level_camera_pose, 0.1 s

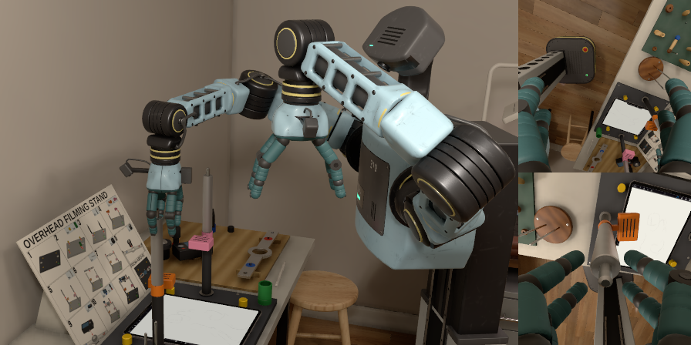R -174 488 1206, 0 100 0, 6 0 100, 37, tips 19 -27 131, 19 26 131, -19 27 131, -19 -26 131. L 69 308 937, 0 100 0, -99 0 -11, 112, tips 19 66 131, 19 -66 131, -19 -66 131, -19 66 131. Base. Camera 820, 1 29 96, 100 -4 0
R456622552500600500506500600037t500500500i500500500m500500500r500500500 L517577484500600500401500489112t500500500i500500500m500500500r500500500 B500500500

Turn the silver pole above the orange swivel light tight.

R456622554500600500449500586037t500500501m500499500
